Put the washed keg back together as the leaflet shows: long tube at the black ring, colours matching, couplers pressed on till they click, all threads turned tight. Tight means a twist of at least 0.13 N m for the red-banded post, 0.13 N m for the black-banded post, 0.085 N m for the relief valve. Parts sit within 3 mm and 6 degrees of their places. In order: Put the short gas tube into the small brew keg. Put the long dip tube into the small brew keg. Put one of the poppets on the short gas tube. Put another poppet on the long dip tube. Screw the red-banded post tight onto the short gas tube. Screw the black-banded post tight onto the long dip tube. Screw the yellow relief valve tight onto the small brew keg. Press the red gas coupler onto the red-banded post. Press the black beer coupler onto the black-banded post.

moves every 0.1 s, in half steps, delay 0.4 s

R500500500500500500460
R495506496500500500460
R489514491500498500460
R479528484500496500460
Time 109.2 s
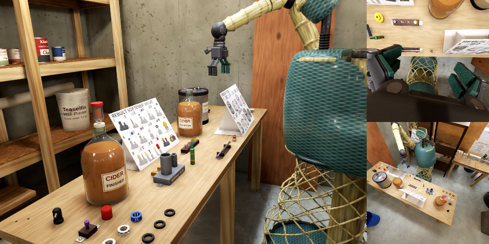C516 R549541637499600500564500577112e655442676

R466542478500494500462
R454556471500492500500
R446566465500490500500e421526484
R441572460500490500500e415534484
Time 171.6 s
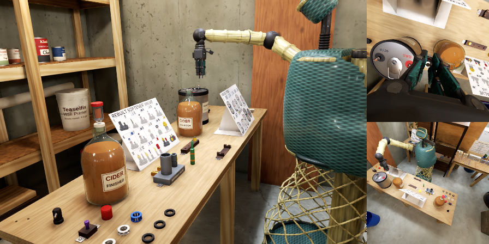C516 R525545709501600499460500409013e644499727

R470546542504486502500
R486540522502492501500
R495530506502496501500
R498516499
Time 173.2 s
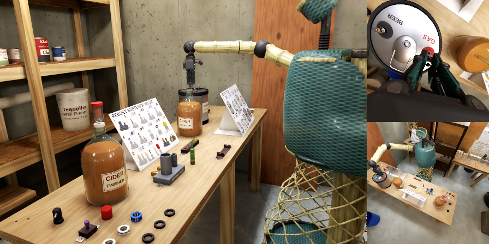C516 R510562731500600500480500402013e631512726

R501514498
R501510498
R500510500
R500510500
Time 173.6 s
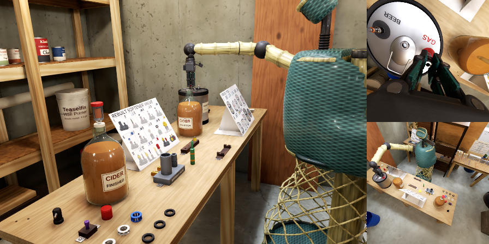C516 R510566731500600500480500402013e631513726

R498510499
R499510497
hold
hold
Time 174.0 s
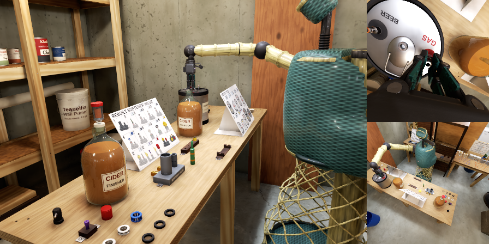C516 R511569731500600500480500402013e631514727

R500502500500544500500e502500501
R500502500500586500500
R498502499500600500500
R498502499500602500500e498462484
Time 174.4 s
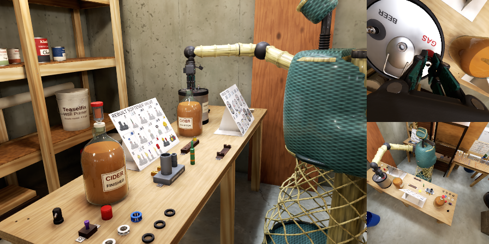C516 R511570731500600500480500402013e631515727

R498502499500602500500
R500502500502600501500
R500502500503600499500e497476488
R500502500501602498500
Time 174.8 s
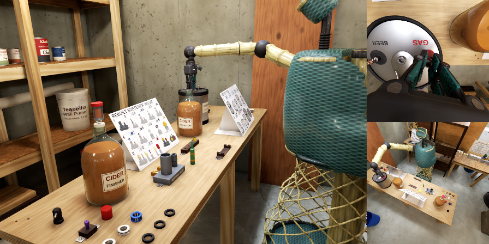C516 R511570731500600500434500425013e631512726

R498502499500602500500e495478487
R500502500501600498500
R500502500501602498500e493478486
R500502500501604498500
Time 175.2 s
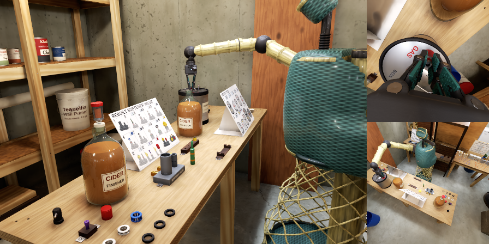C516 R510570731499600500400499504013e631505723

R500502500501606498500e492478483
R500502500501606498500
R500502500501606498500e492474479
R500502500501606498500
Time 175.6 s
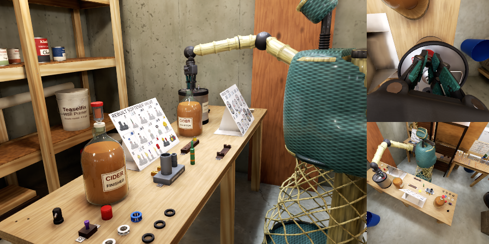C516 R510570731500600500425500566013e630500720

R500502500501606498500e491474476
R500502500501606498500
R500502500501606498500e487474475
R500500500501606498500
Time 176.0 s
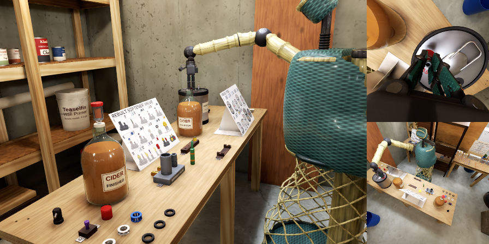C516 R510570731500600500507500600013e628494716

R500500500501606498500e485474469
R500500500501606498500
R500500500501606498500e484474467
R500500500501606498500
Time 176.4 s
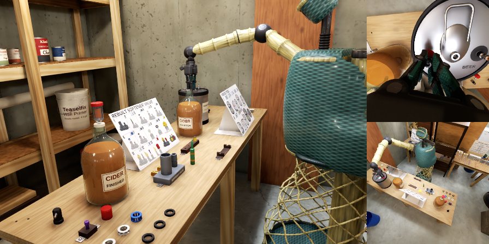C516 R510570731500600499578501563013e626488710

R500500500501606498500e480474462
R500500500501606498500
R500500500501606498500e477476459
R500500500501606498500
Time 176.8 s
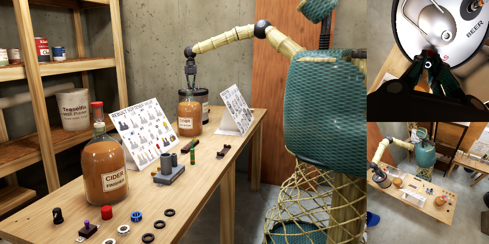C516 R510570731499600499600501496013e624482704

R500500500501606498500e474480455
R500500500501606498500
R500500500501582498511
R500500500501538498500
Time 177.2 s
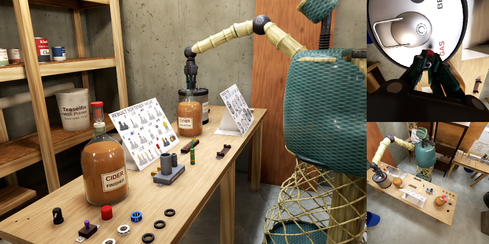C516 R510570731499600499565500424013e619476695

R500498500
hold
R501498498500474500500e508506517
R499500497500432500500
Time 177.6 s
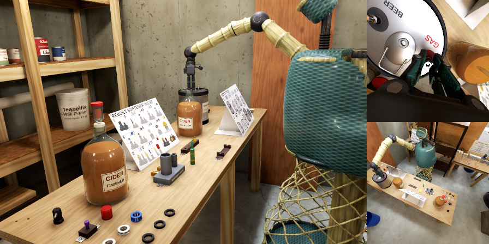C516 R510571730499600499493499400025e614472685

R500500500500402500500e523518546
R500500500500394500500
R500500500500394500500e523524546
R501500498500394500500
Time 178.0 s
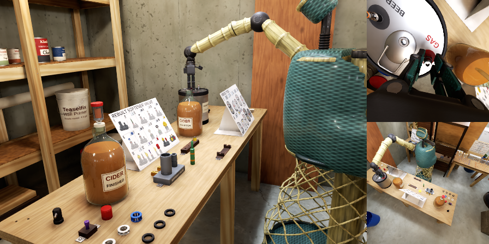C516 R510570730500600500508500400024e615472686

R500500500498394499500
R500500500498394499500e517530540
R498500499498394499500
R501502498500394500500e514530537
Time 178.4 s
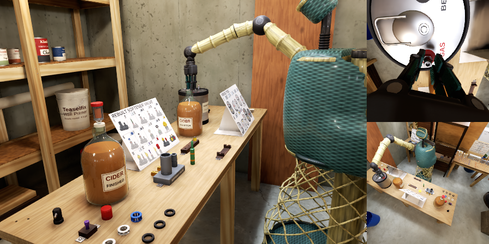C516 R510570730500600500578500437024e620477696

R499500497499394502500
R500500500498396499500
R500498500498396499500e511530529
R498500499500394500500
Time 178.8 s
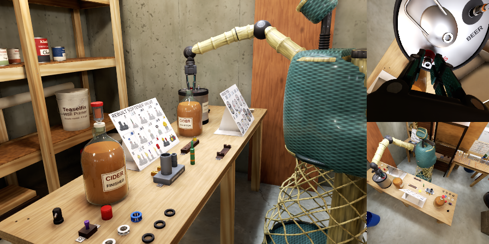C516 R510570731501600500599499514024e623483704

R500502500500394500500e511528525
R501500498500394500500
R501500498498394499500e510528522
R500498500498394499500
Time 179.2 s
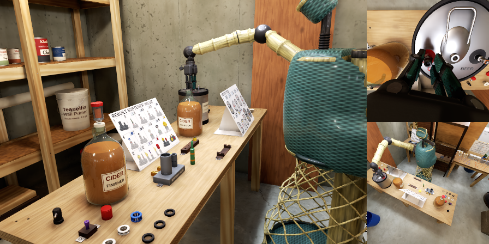C516 R510570731501600500558500582024e626489711

R500500500500394500500e508528521
R499500497499394502500
R501500498498396499500
R500498500500398500500e504526515
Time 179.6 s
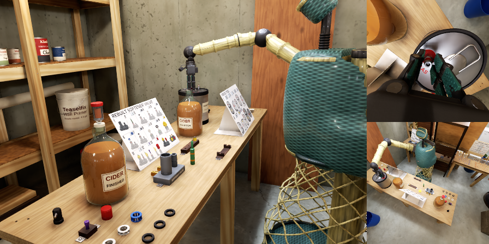C516 R510570730501600500490500599024e628495716

R498500499500398500500
R500502500500400500500
R498498499499400502500e504524515
R501498498498398499500
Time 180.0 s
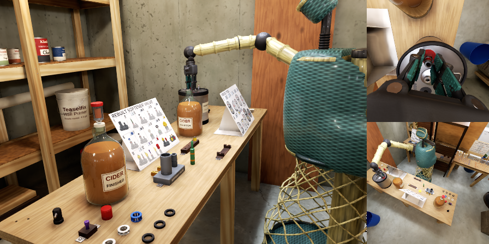C516 R511570731500600500415500553024e630500720

R502502501498398499500e501524512
R498500499500400500500
R499500497500400500500e500522509
R499498497500400500500
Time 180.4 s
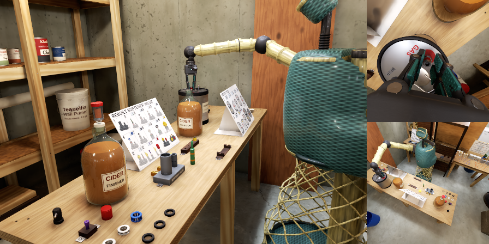C516 R510570731499600501401499487024e631506723

R500500500500406500500e500522509
R500500500500442500500
hold
R501498498500498500500
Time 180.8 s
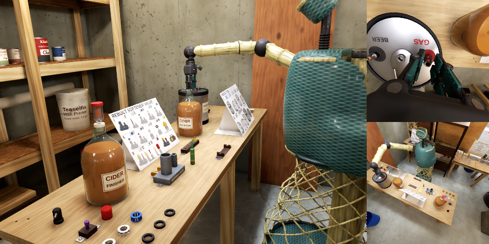C516 R510570731500600500439500421024e631510725

hold
R500500500
R500502500
R501502498500500500485
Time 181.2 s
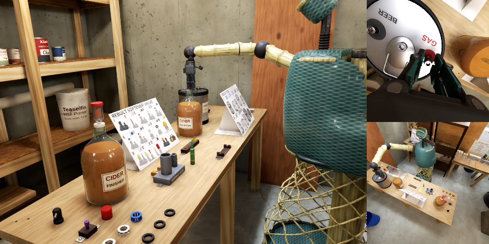C516 R510570731500600500480500402024e631513726

hold
hold
hold
R500500500500508500500
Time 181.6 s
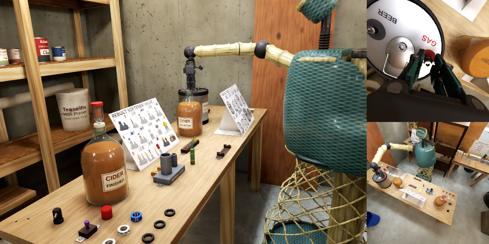C516 R511570731500600500480500402024e631513726

R500500500500544500495
R501500498500580500500
R501500498500598500500e501482494
R500500500500600500500
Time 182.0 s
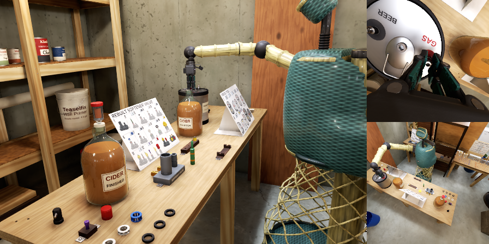C516 R511570731500600500480500402013e631513726

R500500500500600500500e500482491
R501500498500602500500
R500500500500602500500e500480491
R500500500500600500500
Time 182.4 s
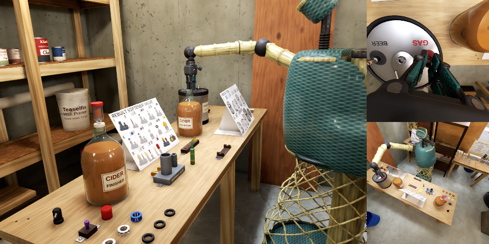C516 R511570731499600500426499432013e631510725

R500500500500600500500e499478488
R500500500501602498500
R500500500501602498500e495480487
R501500498501600498500
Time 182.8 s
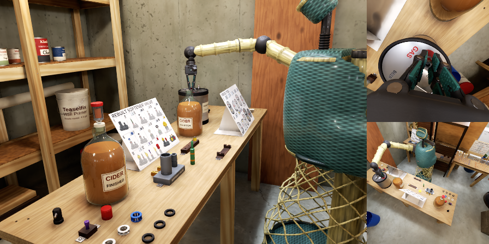C516 R511571731499600500400499504013e631506723

R500500500500602500500
R500500500501604498500e495476482
R500500500501606498500
R500500500501606498500e493472477
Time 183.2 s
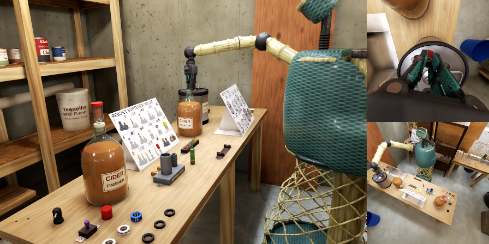C516 R510571731499600500432500573013e630501720

R501500498501606498500
R501500498501606498500e491472476
R503500499501606498500
R502500501500606500500e488472473
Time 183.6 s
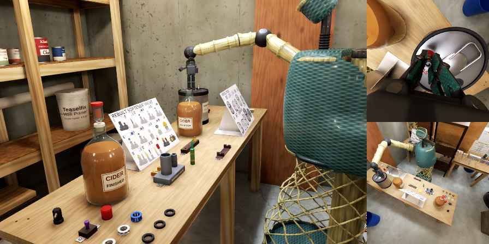C516 R510571731499600500505500600013e629495716

R503500499501606498500
R501500498501606498500e485474469
R501500498501606498500
R503500499501606498500
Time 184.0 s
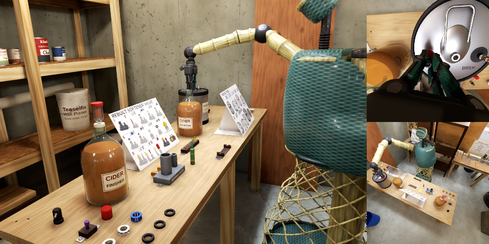C516 R510571731499600500577501564013e627488711

R503500499501606498500e483474464
R503498499501606498500
R502498501501606498500e479476460
R501498498501606498500
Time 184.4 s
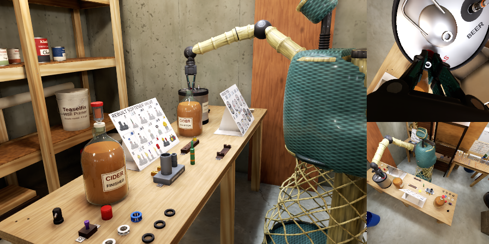C516 R510571731499600500599501488013e624482704

R503498499501606498500e477478454
R503498499501606498500
R502498501501586498511
R502498501501542498500
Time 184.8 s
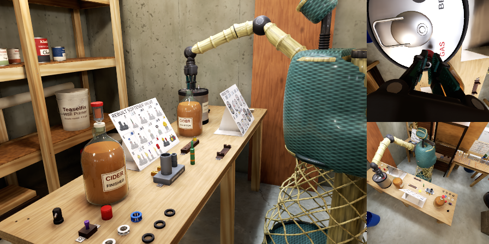C516 R510571731499600500559500419013e620477696

hold
hold
R499500497500480500500e507506514
R499500497500436500500
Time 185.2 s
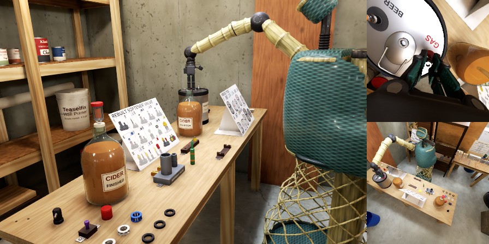C516 R511571731499600500494500400023e615473687

R500500500500404500500e522518543
R500500500500396500500
R500500500500394500500e522524545
R499500497500394500500
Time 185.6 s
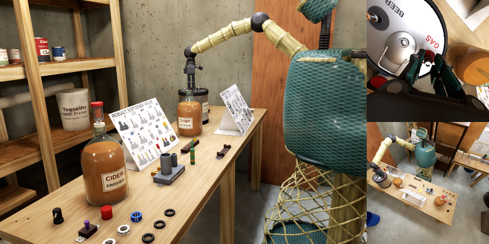C516 R511571731499600500499500400024e615473687

R500500500500394500500e521526542
R500500500500394500500
R500500500498394499500e517528536
R501500498498394499500
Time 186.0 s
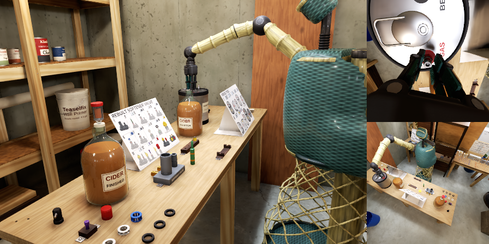C516 R511571731500600500569500428024e620477696

R499500497500394500500e516530533
R499500497500394500500
R500500500500396500500
R500500500500396500500e511530529
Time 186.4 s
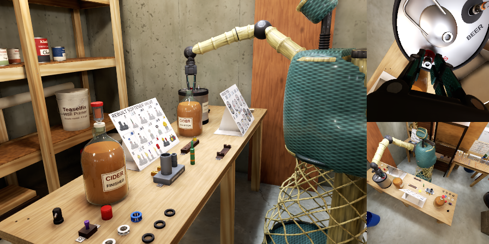C516 R511571731500600500599500512024e624483705

R501500498500394500500
R500500500500394500500
R499500497500394500500e507530523
R499498497500394500500
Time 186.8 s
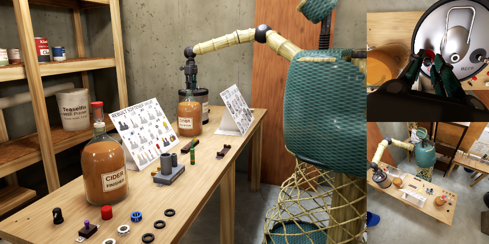C516 R511571731500600501560500580024e627489711

R500500500500394500500e506530520
R500500500500396500500
R500502500500400500500e503526517
R501500498500400500500
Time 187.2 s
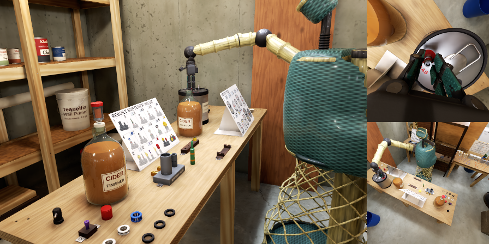C516 R511570730499600501492499600024e629495717

R501500498500400500500e502524514
R500498500500400500500
R500500500500398500500e501522512
R498500499500398500500
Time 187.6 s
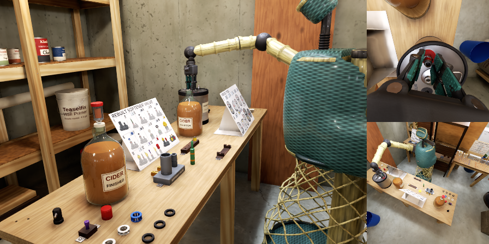C516 R511570731499600500417499556024e630501721

R499500497500400500500e500524511
R501498498500400500500
R500500500500400500500e500522509
R500498500500398500500
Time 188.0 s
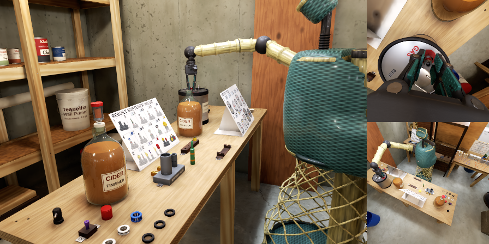C516 R511571731499600500402499481024e631506723

R500500500500402500500e499520508
R500500500500434500500
hold
R501500498500496500500
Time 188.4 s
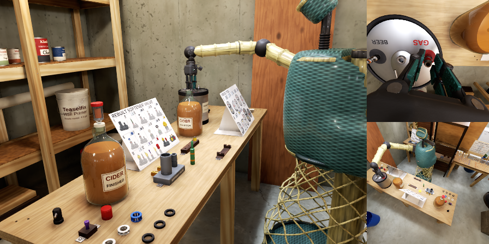C516 R511570731499600500443499418024e631511725

hold
hold
R498500499
R498502499500500500485
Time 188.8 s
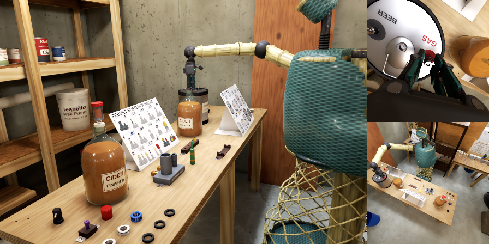C516 R511570731499600499480499402024e631513727

hold
hold
hold
R499500497500504500500
R499500497500536500495
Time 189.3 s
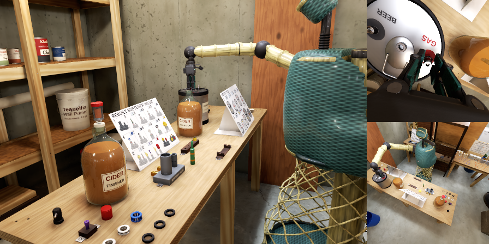C516 R511571731499600499480499402022e631513727

R498500499500576500500e498488495
R500500500501596498500
R500500500501600498500e497484492
R501500498501600498500
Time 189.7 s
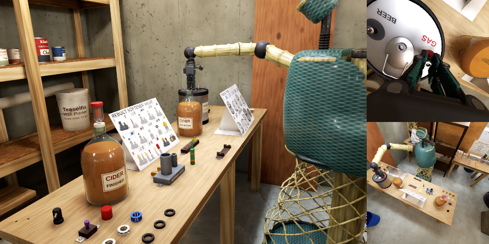C516 R511571731499600500479500402014e631513726

R499500497498602499500e498482490
R499500497499602497500
R499500497499600497500e499480488
R501500498501600498500
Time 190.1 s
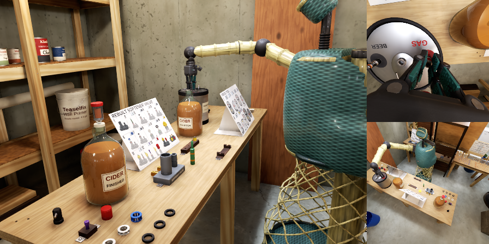C516 R511571731499600500423499437013e631510725

R501500498501602498500e496480489
R500500500498602499500
R500500500498600499500
R499500497499602497500e494478484
